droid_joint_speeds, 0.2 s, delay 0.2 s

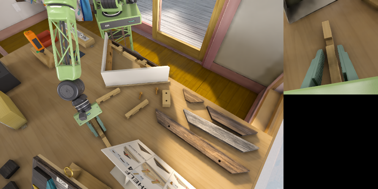R joints 16 54 86 85 27 66, 1100 -184 15, 65 28 -71, 39 -92 0, 32. Torso joints 615. Base. Camera 1398 -25 703, -55 9 -83, 23 97 -5

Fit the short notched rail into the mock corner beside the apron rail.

[0.00, 0.00, 0.00, 0.01, 0.00, -0.01, 0.93, -0.001, 0.000, 0.000, 0.00]
